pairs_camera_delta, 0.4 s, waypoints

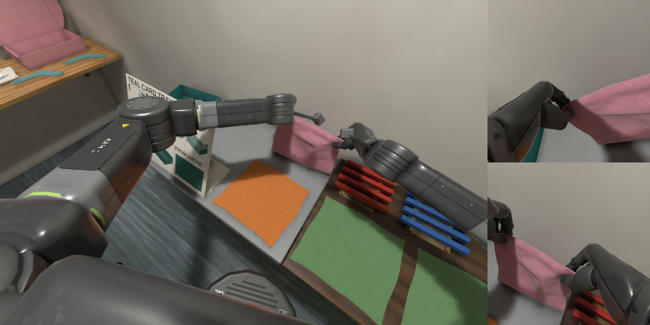R 303 -64 636, -24 18 95, 46 -84 28, 0, tips 17 36 125, 21 50 126, 7 50 127, -13 47 122, -28 49 110. L 146 -157 706, 4 33 94, -32 90 -30, 0, tips 17 -47 121, 19 -59 126, 4 -54 124, -13 -51 122, -27 -53 109. Base. Head 14 52. Camera 1441, 0 -61 -79

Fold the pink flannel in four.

R: position x=-12 y=+25 z=+6 rotation rx=-0.9 ry=-1.3 rz=-0.8 thumb thumb_x=+2 thumb_y=+38 thumb_z=-20 index index_x=-3 index_y=-21 index_z=-10 middle middle_x=-3 middle_y=-13 middle_z=-7 ring ring_x=+0 ring_y=+1 ring_z=+0 little little_x=+0 little_y=+0 little_z=+0 | L: position x=-12 y=+25 z=+6 rotation rx=-0.9 ry=-0.5 rz=+0.3 thumb thumb_x=+2 thumb_y=-22 thumb_z=-12 index index_x=+1 index_y=+22 index_z=-9 middle middle_x=+0 middle_y=+6 middle_z=-3 ring ring_x=+0 ring_y=+0 ring_z=+0 little little_x=+0 little_y=+0 little_z=+0 | base forward=+0 left=+0 turn_left=+0.0
